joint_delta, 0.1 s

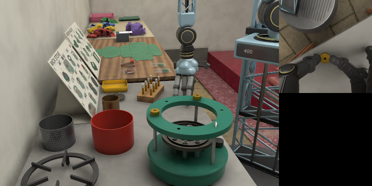R joints 57 37 4 144 -7 4 -62, 278 -274 24, -2 9 -100, 97 26 0, 18, tips 0 -23 175, 30 101 174, 0 19 176, -30 101 173. Torso joints 507. Base. Camera 1301 381 540, -66 -64 -39, -68 73 -3

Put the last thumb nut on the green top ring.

R504474507505501520501485t500523491i500497502m500468485r500495502
